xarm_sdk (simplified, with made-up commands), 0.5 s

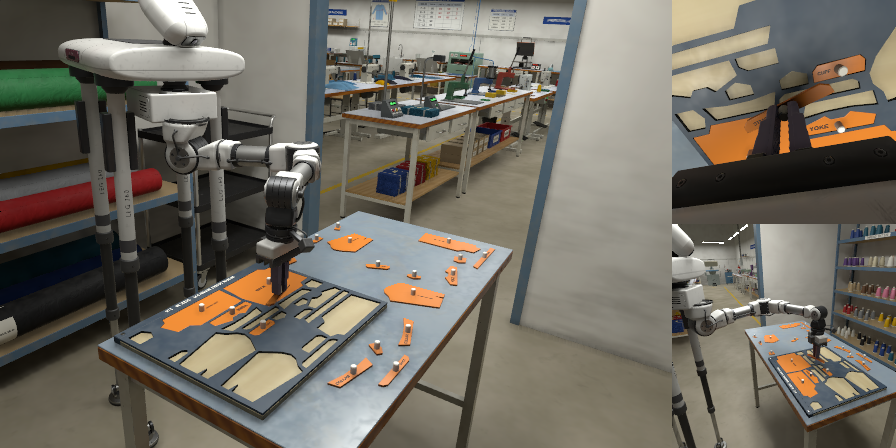R 799 -49 76, -1 -1 -100, 31 -95 0, 11. Base. Camera 1651 -632 622, -71 61 -35, 64 77 6
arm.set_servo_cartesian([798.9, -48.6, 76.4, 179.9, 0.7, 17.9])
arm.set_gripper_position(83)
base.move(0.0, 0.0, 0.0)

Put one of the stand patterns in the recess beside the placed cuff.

arm.set_servo_cartesian([807.1, -97.1, 45.0, 179.8, 0.4, 2.7])
arm.set_gripper_position(0)
